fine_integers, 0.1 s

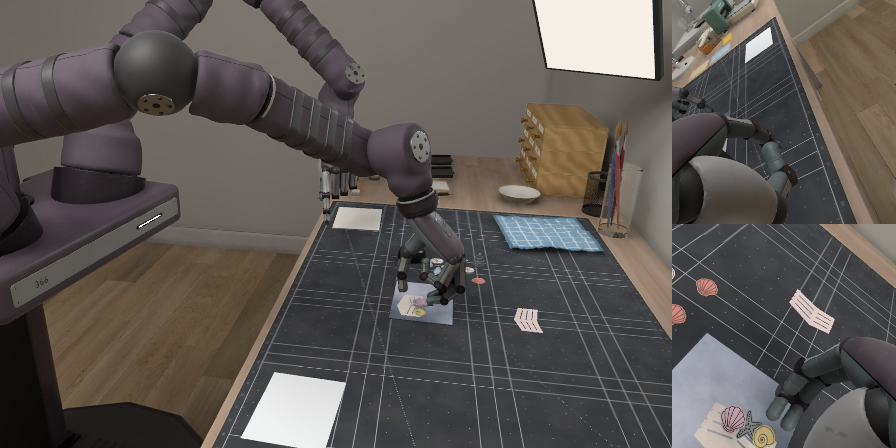R 689 138 45, -28 -3 -96, 95 12 -28, 34, tips 15 17 140, 24 66 140, 6 66 140, -9 33 70, -22 32 62. L 443 393 75, 0 0 -100, -34 94 0, 0, tips 32 -82 98, 22 -121 137, 5 -32 67, -9 -30 61, -22 -31 56. Camera 828 -732 509, -29 88 -37, 95 32 2
68926,13808,4471,-19358,-22032,3050,3406,1504,1732,13957,2381,6640,14042,640,6635,14024,-891,3252,6962,-2245,3178,6232,44310,39312,7524,-5372,30948,-30,0,3234,-8181,9842,2237,-12109,13703,548,-3157,6670,-922,-2957,6102,-2178,-3068,5622

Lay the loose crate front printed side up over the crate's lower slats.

69019,12300,7499,-20198,-22970,1444,3388,1512,1773,13929,2379,6646,14039,636,6644,14097,-891,3244,6953,-2245,3161,6192,44288,39323,7528,-5373,30943,-19,0,3241,-8224,9759,2237,-12105,13707,548,-3159,6661,-925,-2954,6105,-2180,-3074,5624
